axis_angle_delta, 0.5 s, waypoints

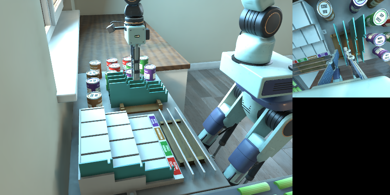R 476 -59 929, 0 1 -100, -1 -100 -1, 22. Base. Camera 635 792 1299, -20 -85 -48, -97 23 0

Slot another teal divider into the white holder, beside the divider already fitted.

position: -0.1 0.1 -5.8
base: 0.0 0.0 0.0
